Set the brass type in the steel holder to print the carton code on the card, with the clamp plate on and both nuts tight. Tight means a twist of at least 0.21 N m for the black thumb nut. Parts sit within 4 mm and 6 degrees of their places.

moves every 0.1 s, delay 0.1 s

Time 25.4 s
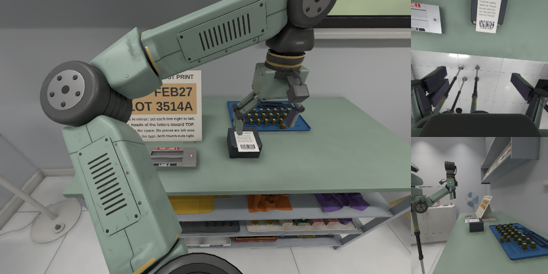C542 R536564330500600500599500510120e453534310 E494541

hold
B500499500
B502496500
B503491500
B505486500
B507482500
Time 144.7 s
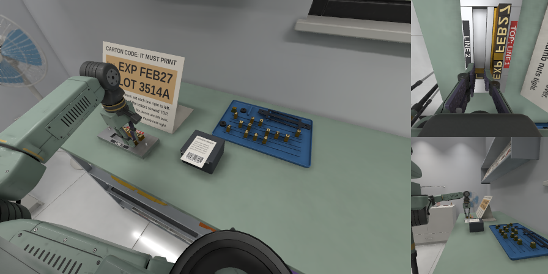C547 R431613354500600500545500590017e418564265 E521546

hold
hold
R501501501501501500510
R501501501501501500506
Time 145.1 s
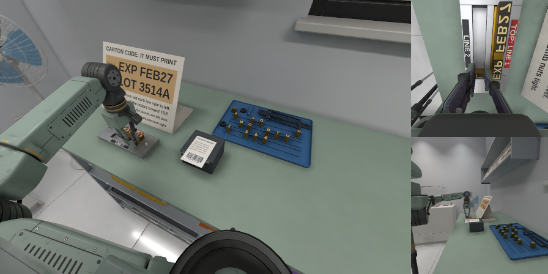C547 R432614354500600500544500590017e418564265 E521546

R501501501500500499500
hold
R500498500
R500496500
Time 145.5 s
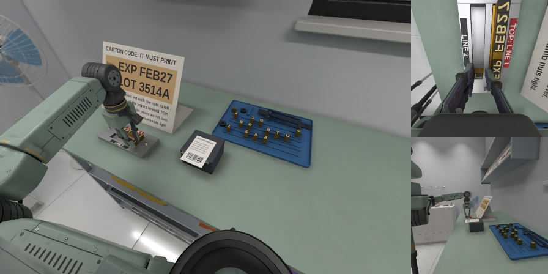C547 R432614354500600500545500589024e418565265 E521546

R500488500
R500477500
R505470501
R512469503
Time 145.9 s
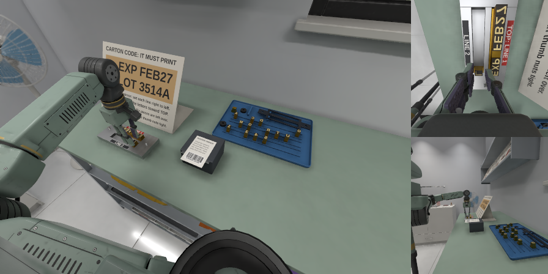C547 R432609354500600500545500589024e419562265 E521546

R526473505
R540478509
R553485512e511484522
R564490515
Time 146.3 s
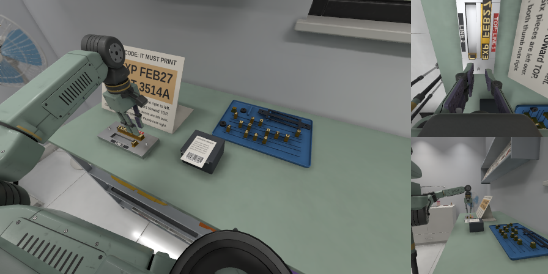C547 R442598356500600500545500589024e421556270 E521546

R566495515
R568498515
R568500515
R569500515
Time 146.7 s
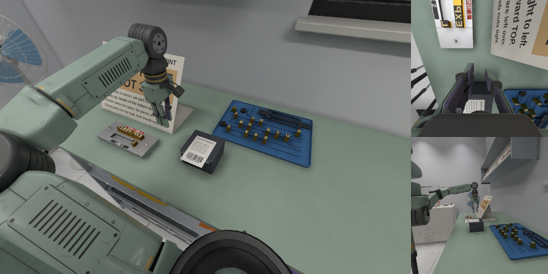C547 R468595362500600500545500589024e428551283 E521546

R568501515
R568503515
R566507515
R568512515
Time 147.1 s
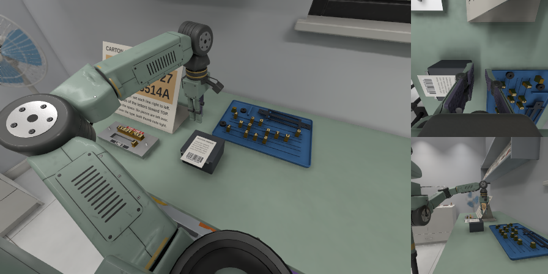C547 R497595368500600500545501589024e439548300 E521546

R567517515501499500500
R567520515
R562521514
R555521513
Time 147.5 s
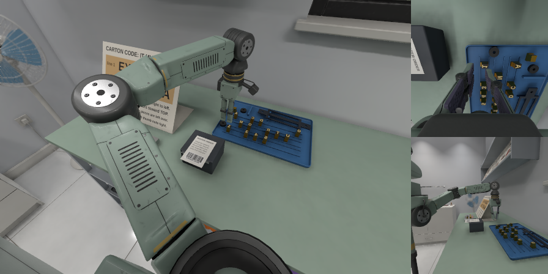C547 R525602374499600500544501590024e457549316 E521546

R542519510
R529515507
R516510504
R507505502
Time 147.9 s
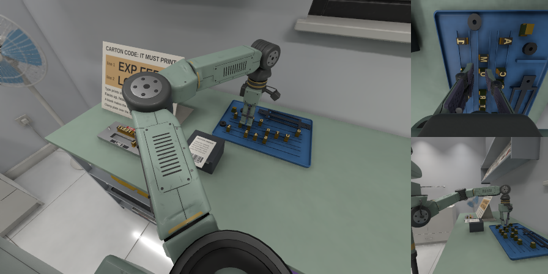C547 R544609378499600500544500590024e471553325 E521546

R502502501
hold
hold
hold
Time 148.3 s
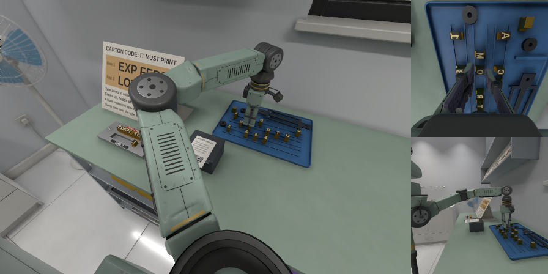C547 R546611379500600500544500590024e472553326 E521546

R499505501
R499510501
R499511501
R500508501
R500505500
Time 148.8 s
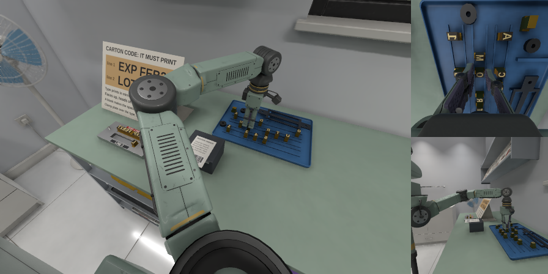C547 R546614379500600500544500590024e472555327 E521546

R500503500500499499490
hold
R500500500500500500500
hold
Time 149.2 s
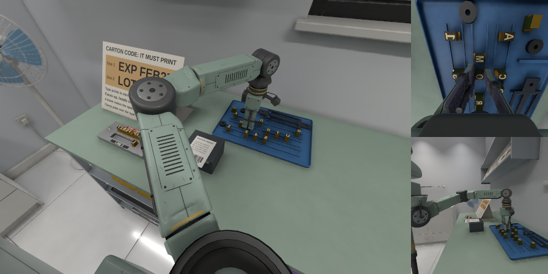C547 R546615379501600500543499590018e471556327 E521546

R500498500
R500489500500500500494
R500479500
R500475500
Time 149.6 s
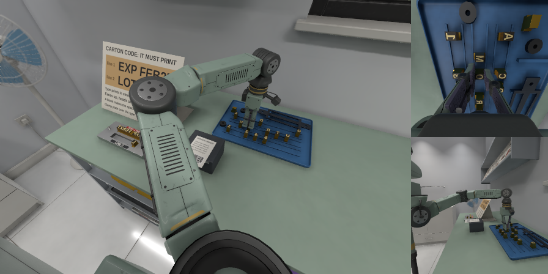C547 R546614379500600500544499590017e472555326 E521546

R499477500
R492482500
R483486499
R468492499
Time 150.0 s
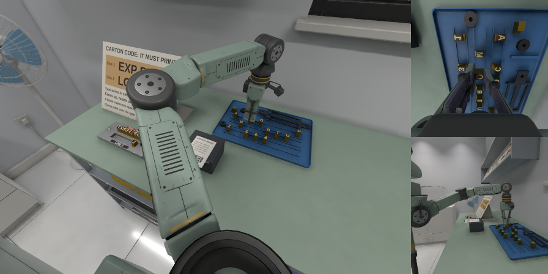C547 R545604379500600501544499590017e472551325 E521546

R454497498
R444499497
R439499496
R438500495
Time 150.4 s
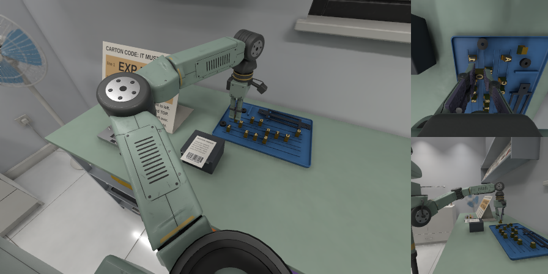C547 R527602378501600501544499590017e459550318 E521546

R436501494
R437500493
R436500491
R436500489e471500466
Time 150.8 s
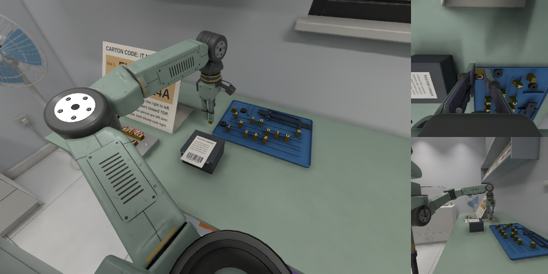C547 R501602376501600501544499590017e443552306 E521546

R437500488499501501500
R438500486
R440500485
R439500483500500500500
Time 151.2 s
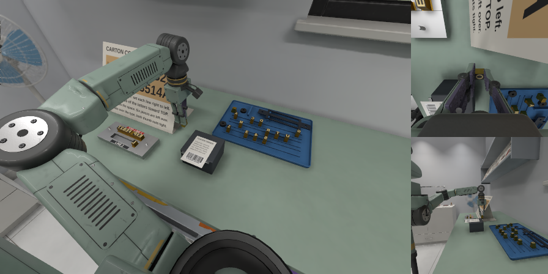C547 R475603371500600500544500590017e432553292 E521546

R438501481
R440503480
R441504480
R448505481
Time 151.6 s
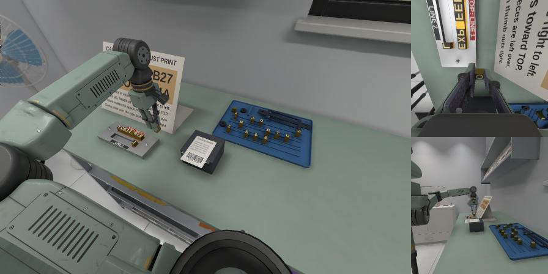C547 R449603363501600501545499589017e424555277 E521546

R456505484
R468505488
R479504492
R490503496
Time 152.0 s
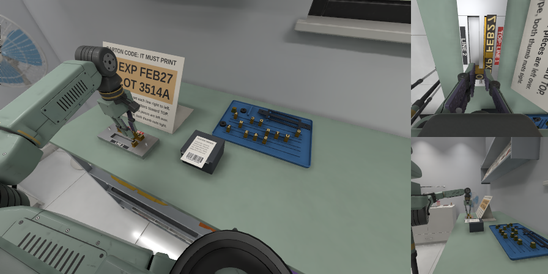C547 R430605357501600500545499590017e420558268 E521546

hold
R499500500
hold
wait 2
R501503500
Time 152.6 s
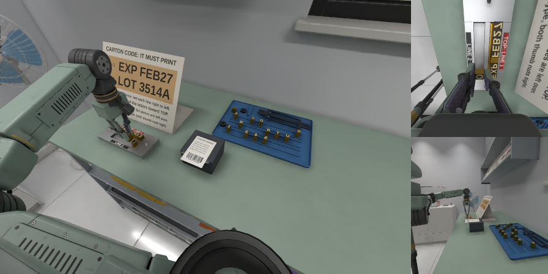C547 R428606356500600500545500590017e420558266 E521546

R501507500
R500510500
R500510500
R500508499
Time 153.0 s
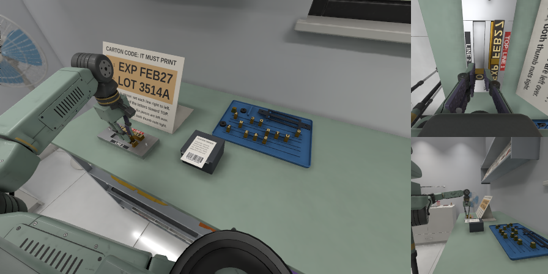C547 R428609356500600500544500590017e420560266 E521546

R500506499
R500504499
R500503499
R500504499
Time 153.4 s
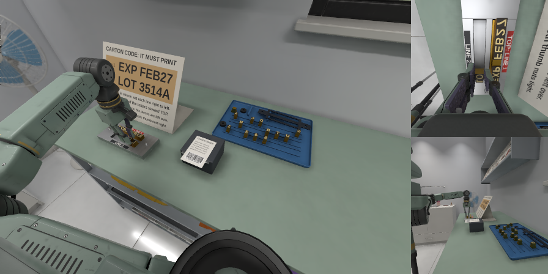C547 R428611355500600500545500590017e419561266 E521546

R500505500
R500505500
R500504500
R501502500
